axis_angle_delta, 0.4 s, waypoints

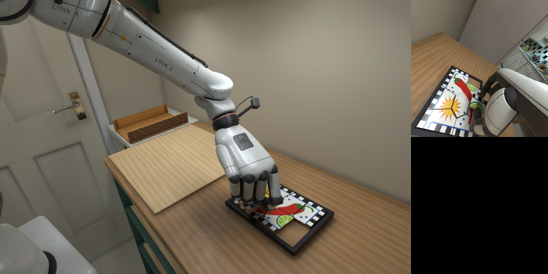R 509 -286 53, -1 -2 -100, -45 -89 2, 19, tips 24 38 155, 25 92 157, 9 64 89, -15 61 80, -31 59 73. Base. Camera 114 -495 455, 68 59 -44, 61 -78 -11

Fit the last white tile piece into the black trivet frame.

position: -1.0 -8.7 -1.0; rotation: -0.08 0.00 1.00 8.8; gripper: 0.3; thumb: 0.0 0.4 -0.1; index: 0.1 -0.5 -0.2; middle: 0.0 -0.1 0.0; ring: 0.0 0.1 0.0; little: 0.1 0.0 0.0
base: 0.0 0.0 0.0
